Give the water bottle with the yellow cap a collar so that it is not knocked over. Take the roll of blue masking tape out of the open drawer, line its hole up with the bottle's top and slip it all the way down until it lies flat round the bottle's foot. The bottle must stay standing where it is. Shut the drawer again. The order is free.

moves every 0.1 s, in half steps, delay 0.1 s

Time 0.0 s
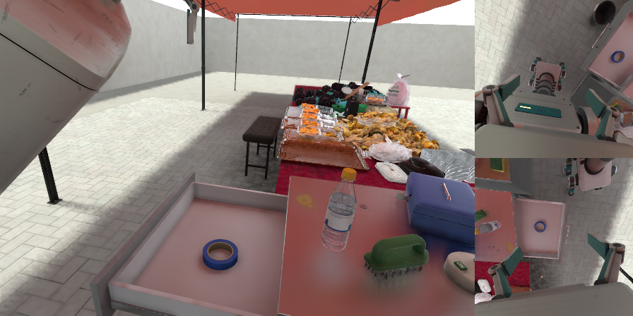C522 R459500387500600500400500492144e485466314 L352492366500600500600500509144e277458342

hold
R503514504500496496500
R509536509501488489500
R516568518502478480500
R521596525504468472497
R527618530503460465500
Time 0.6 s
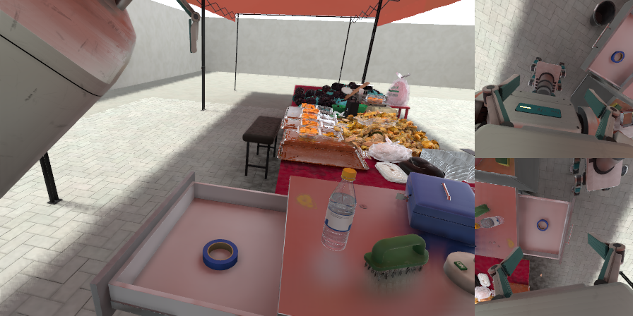C522 R460506389507600500401507484141e486468315 L352492366500600500600500509144e277458342

R530628532502454462500e530540525
R532632533500452462500e528540529
R533632532498450462500e524538531
R534632530495448463500e520534534
R536632531493448462497e517532536
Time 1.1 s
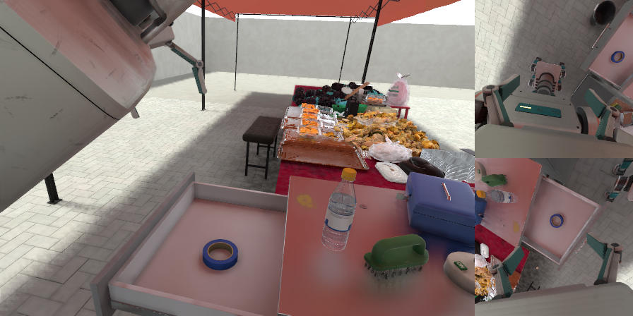C522 R468535396535594508420534451141e492476322 L352492366500600500600500509144e277458342

R538632530491446463500
R541634529488446464496
R542632527484446466500
R543632526483446468500
R546630525480444469500
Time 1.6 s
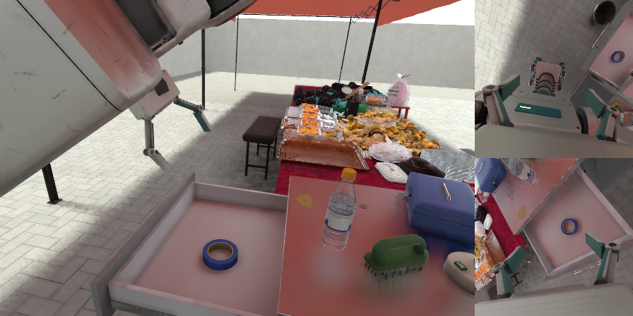C522 R475560402552584515451544425137e494481329 L352492366500600500600500509144e277458342

R547630523478444470500
R549630522475444470497
R549632520472444471500
R550632518471444473500
R549632515470444475500
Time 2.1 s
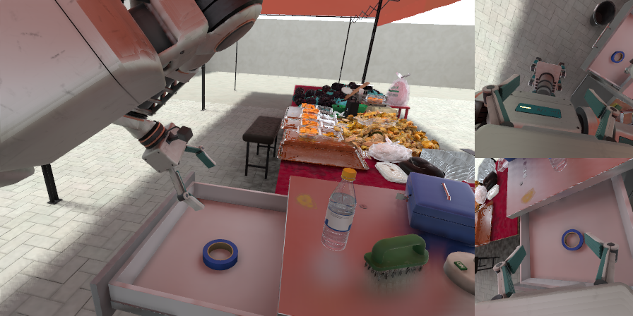C522 R485587407561575524493535407134e492487340 L352492366500600500600500509144e277458342

R547632514469442478500
R543634512466442479500
R535632510466444484500
R524630506466446486500
R513612505473456490500
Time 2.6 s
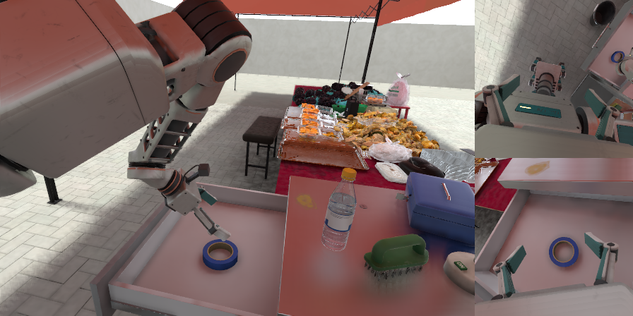C522 R493615409561573531535510407134e491498353 L352492366500600500600500509144e277458342

R505588503e488550539
R502558501
hold
R500512500499498502500
hold
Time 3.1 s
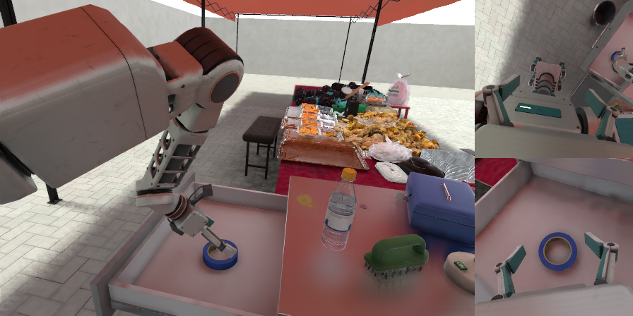C522 R495629410559574534549500413134e489508360 L352492366500600500600500509144e277458342

hold
hold
R498520499
R499540497
R499558497
R500560500
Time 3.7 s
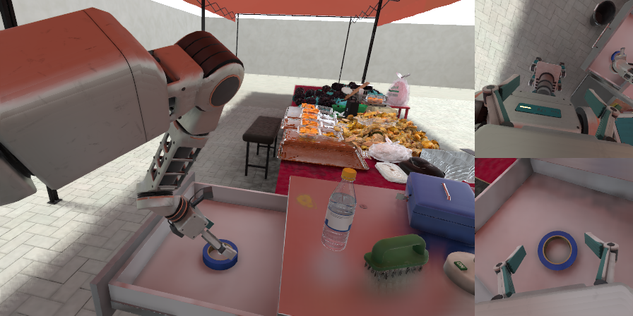C522 R494632409558574533550500413134e489510361 L352492366500600500600500509144e277458342

R498548499
R498532499
R498518499
hold
hold
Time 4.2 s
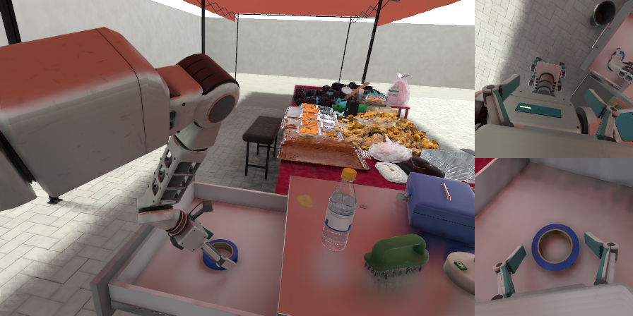C522 R494641409558574533550500413134e487518365 L352492366500600500600500509144e277458342

R500500500500500500462
R500500500
hold
hold
hold
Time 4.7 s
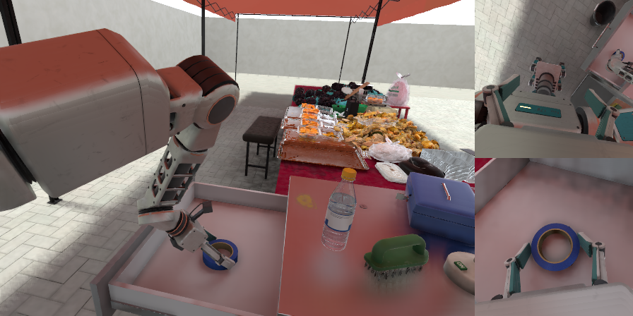C522 R494641409558574533550500413101e487518365 L352492366500600500600500509144e277458342

hold
hold
R500500500500500500493
R500500500500500500504
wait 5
R500478500
R503452499e504460484
R511416497500502500500
R520394493500506500500
R534380489501512498500
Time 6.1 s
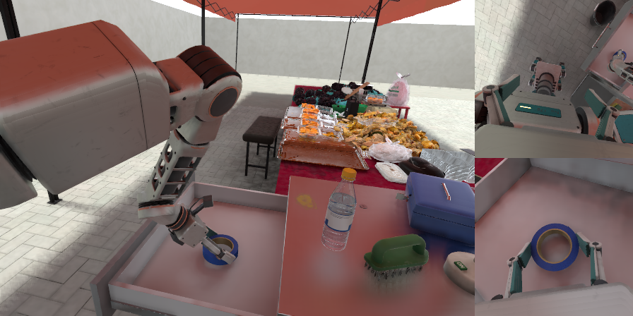C522 R495635409558574534550500413101e489513362 L352492366500600500600500509144e277458342

R547376485499518497500e518410430
R556376480499522497500e516414424
R562376479498522499500e511418422
R567378477500524500500e507424420
R570380476500524500500e498426424
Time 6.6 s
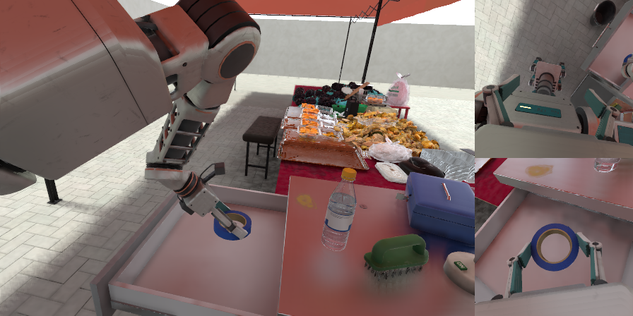C522 R504610406562574527540500408101e494495346 L352492366500600500600500509144e277458342

R571382477499524497500
R573382478499524497500
R574382477499524497500
R575382475500522500500
R577382476500522500500
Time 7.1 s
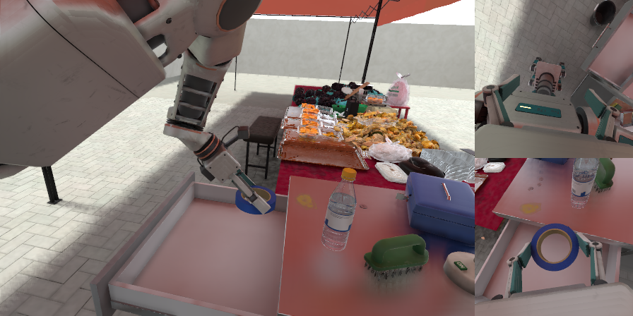C522 R518586402565574517525500403101e493481330 L352492366500600500600500509144e277458342

R577382476500522500500
R577384476499524497500
R580388475499524497500e487472461
R585392473499522497500e497486464
R591400470500522500500
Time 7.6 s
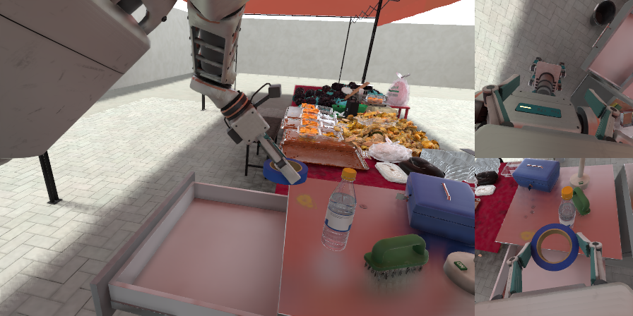C522 R534562397567574506509500400101e490473319 L352492366500600500600500509144e277458342

R601416466500522500500
R609436463500522500500
R612470465499522497500
R608502465499520497500
R582528474499514497500
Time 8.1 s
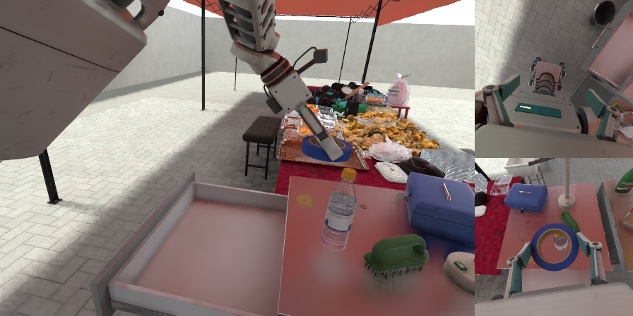C522 R555546390567575496494500400101e491473315 L352492366501600500600499509144e277458342

R555536482
R527528492
hold
R503506499
hold
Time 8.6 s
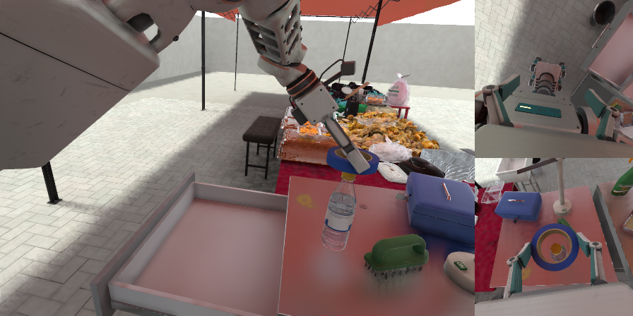C522 R566551387567574492488500401101e495478316 L352492366500600500600500509144e277458342

hold
hold
R500518500
R500538500
R500558500
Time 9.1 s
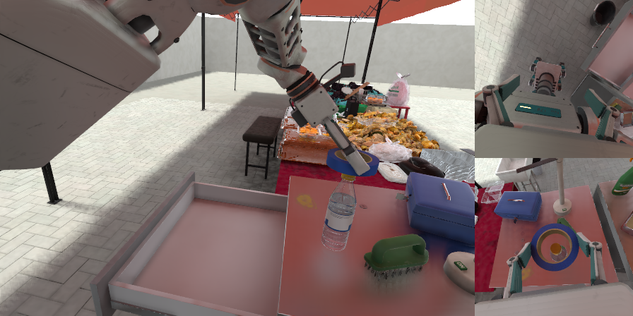C522 R566554386567574492488500401101e496479317 L352492366500600500600500509144e277458342

R499568502
R499574502
R497576501
R498578499
R500578500
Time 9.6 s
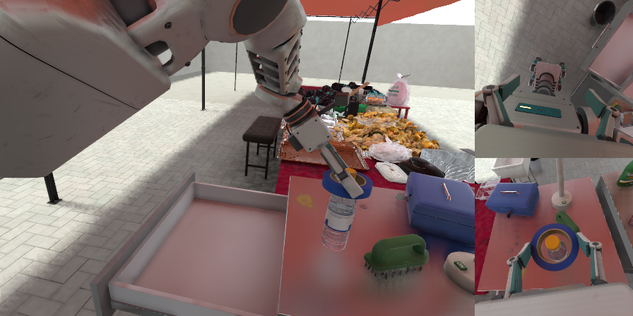C522 R566567387567574491487500401101e499484319 L352492366500600500600500509144e277458342

R500578500
R500576500
R500576500
R500576500
R498578499
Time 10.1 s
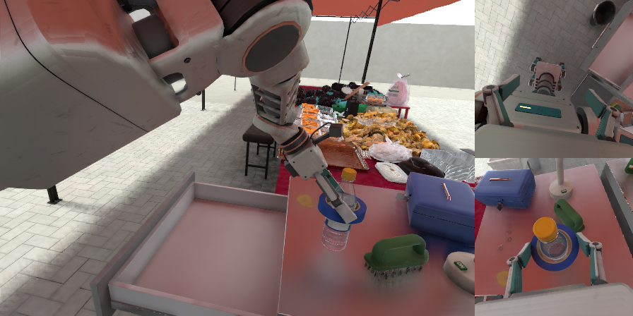C522 R566583387567574491487500401101e502491322 L352492366500600500600500509144e277458342

R498576499
R498578499
R500574500
R500566500
R500554500
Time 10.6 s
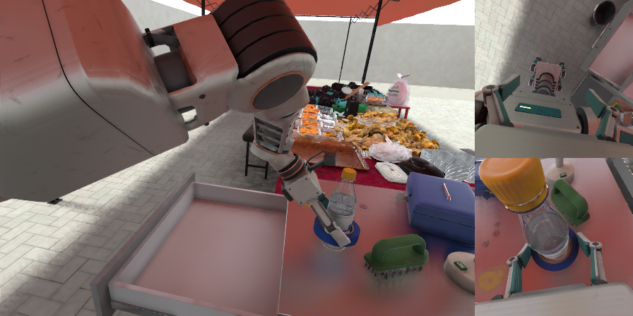C522 R566599387567574491487500401101e506501325 L352492366500600500600500509144e277458342

R499540502
R500528500
R500516500
hold
hold
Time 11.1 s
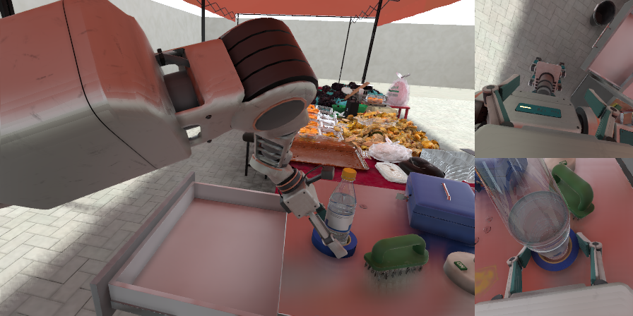C522 R566606387567574492488500401102e508507326 L352492366500600500600500509144e277458342

hold
R500502500
R500502500500500500524
hold
hold
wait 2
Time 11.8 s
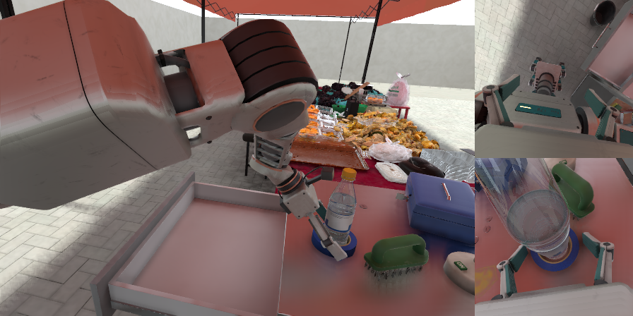C522 R566606387567574492488500401126e508507326 L352492366500600500600500509144e277458342

hold
R478494502
R451486505
R416476511
R394470515
R377472522501500507500
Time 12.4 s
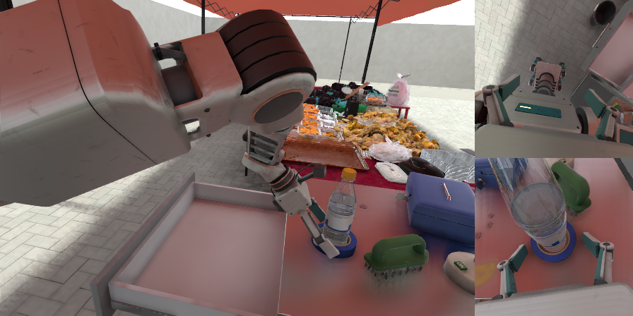C522 R560605387567574492488500401126e507504327 L352492366500600500600500509144e277458342

R368480526503502515489
R362488532504502523500
R360494535506502526476
R360502540507502529500
R361506543508502532487
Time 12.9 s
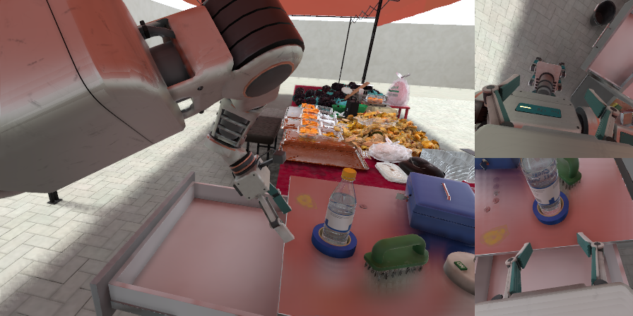C522 R533600393560580493487501401101e503498330 L352492366500600500600500509144e277458342

R361510545507502533500
R361512545507502533487
R361514545507504533500
R361514547508504532487
R362512548508502532500
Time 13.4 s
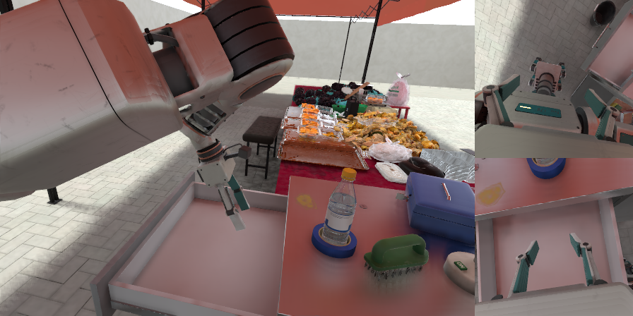C522 R505602402542591497485503401076e502500335 L352492366500600500600500509144e277458342

R362512548510502533487
R362512548509502534500
R362512548509502534487
R361512550509502534500
R360512549510502533487
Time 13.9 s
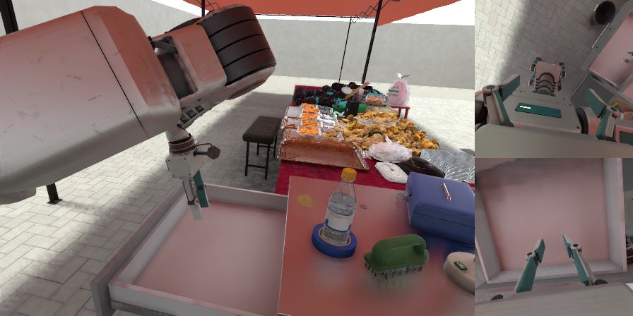C522 R474605412520598501482505402037e497503346 L352492366500600500600500509144e277458342

R360512549510502533500
R361512547510502533487
R362512548509502534500
R362514548508502532488e462512552
R367526548507502529500e454514559
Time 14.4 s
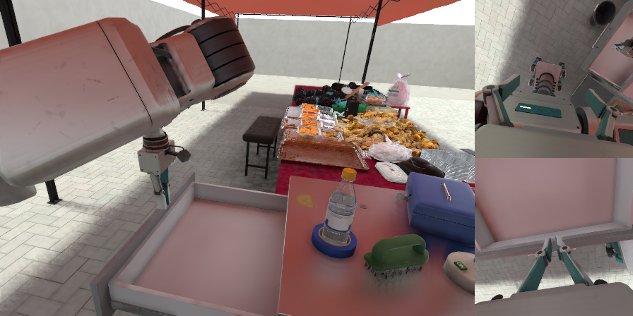C522 R449607421501600506479506402011e492505355 L352492366500600500600500509144e277458342

R373544545506502522500e446522566
R398574538505502516500
R425602530
R458620518e445542559
R479622509e436520554
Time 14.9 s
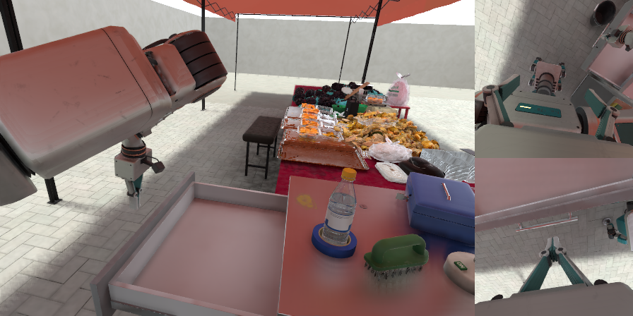C522 R426618429488599509477506403000e481510368 L352493366500600500600500508144e277458342

R495604504e433504548
R504578502e441494536
R505546503e461492522
R505522503
hold
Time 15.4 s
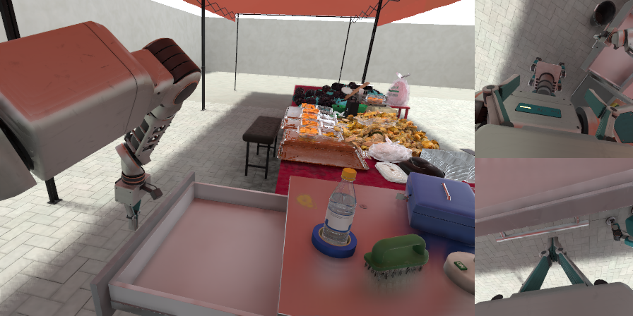C522 R423637430487599510477506403000e469512377 L352492366500600500600500509144e277458342

hold
hold
hold
R513500498
R526498494
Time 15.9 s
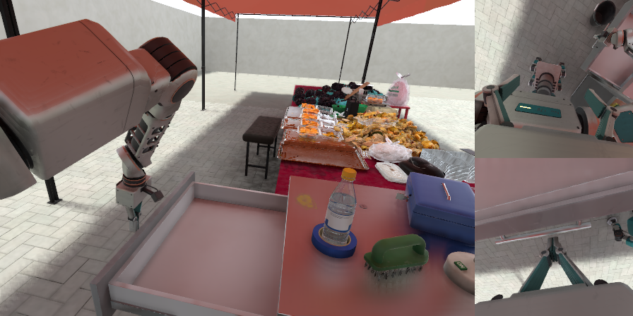C522 R424638430486599510477507403000e468512378 L352492366500600500600500509144e277458342

R542500489
R555500487499500497500
R573502483498500492500
R597504477497500485500
R615504474495502479500
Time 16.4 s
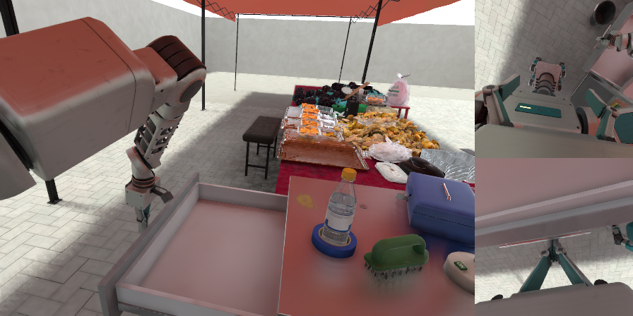C522 R433638428488599510478507403000e473511375 L352492366501600500600499509144e277458342

R629506472496502475500
R637506470494502474500e523486478
R640508469492502473500
R641508467492502473500
R641508467493502471500
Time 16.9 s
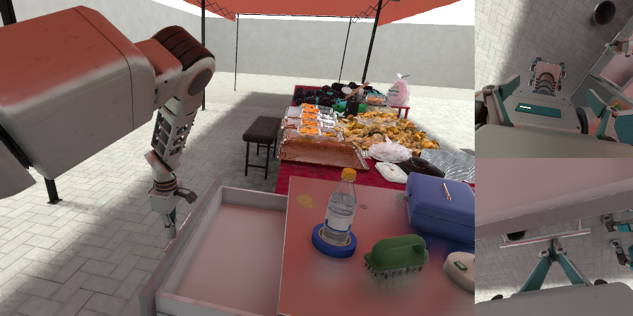C522 R458639422505600506478507403000e477508371 L352492366500600500600500509144e277458342

R640506469495502472500
R640504469494500474500e524502481
R640504469494500474500e533512477
R640504469494502474500e532516479
R640504469496502475500e527512480
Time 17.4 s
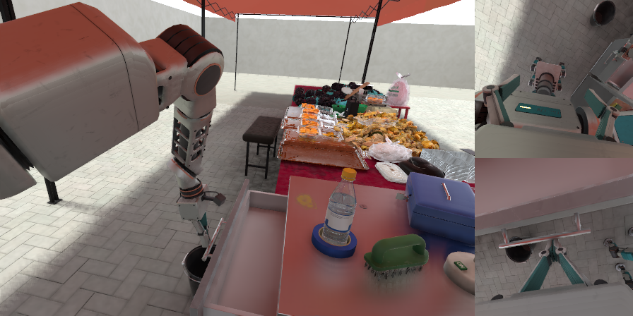C522 R486640416524597502479507403000e481507367 L352492366500600500600500509144e277458342

R637504470495502479500e524510481
R635504469496500486500e532514474
R633502470498500492500e544516460
R624502472e549522456
R609502475e544520458
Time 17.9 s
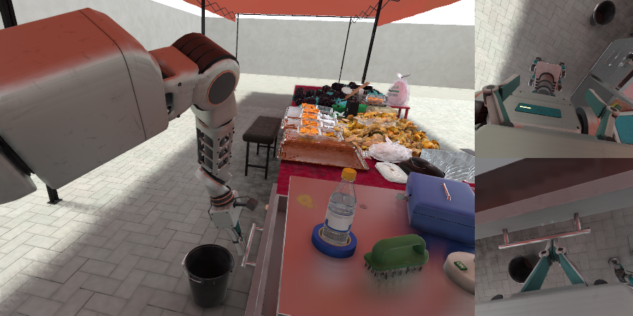C522 R513640410534594499479507402000e487510362 L352492366501600500600499509144e277458342

R588500480
R568500484
R550500488
R536500492
R526500494
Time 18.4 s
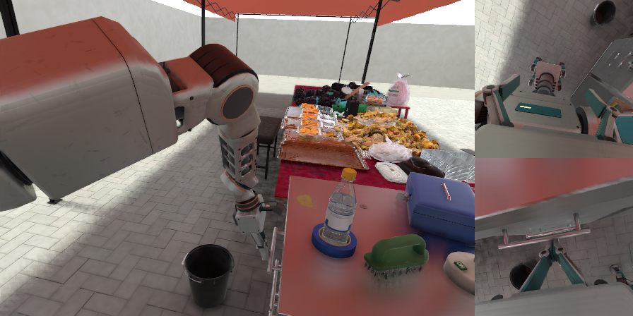C522 R529641406535594499479507402000e494513355 L352492366500600500600500509144e277458342

R520498497
hold
R506500501
R502500501
hold
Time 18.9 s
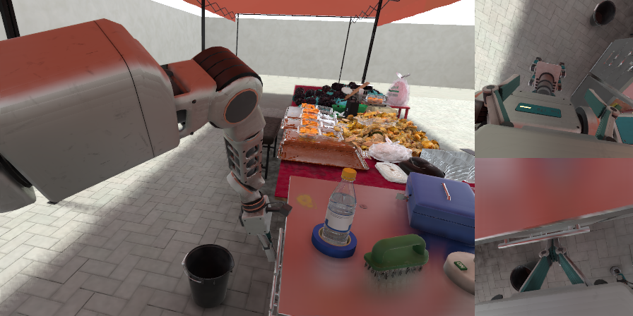C522 R532640405535594499479507402000e496514354 L352492366500600500600500509144e277458342

hold
R484492505
R466484509500500500540
R440472515500500500540
R422464517500500500540
R413460518500500500540
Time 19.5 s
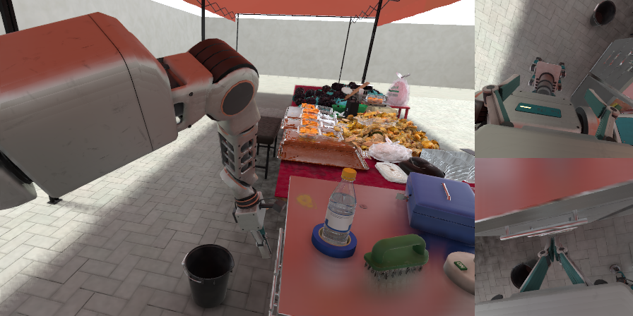C522 R526638407535594499479507402011e494512355 L352492366500600500600500509144e277458342

R415462518500500500540
R431468515499500502540
R447478510499500502540
R469486506499500502540
R485494503500500500540
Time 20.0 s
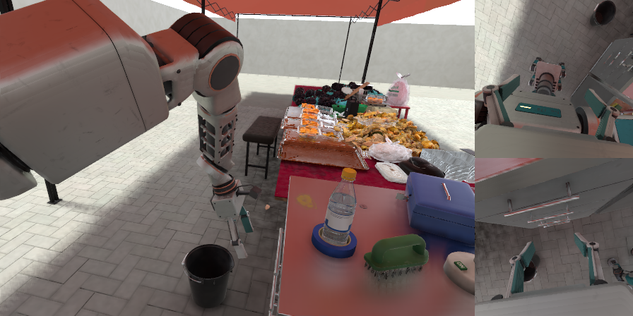C522 R512631410535594500479507402098e488503358 L352492366500600500600500509144e277458342

R496498500500500500536
hold
R500500500
hold
hold
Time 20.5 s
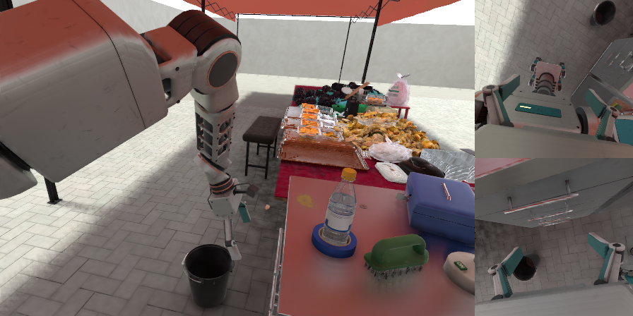C522 R511630410535594500479507402143e487502359 L352492366500600500600500509144e277458342

hold
hold
hold
hold
hold
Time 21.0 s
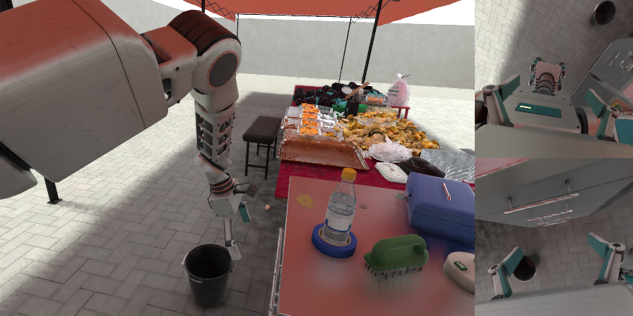C522 R510630410535594500479507402143e487502359 L352492366500600500600500509144e277458342

done
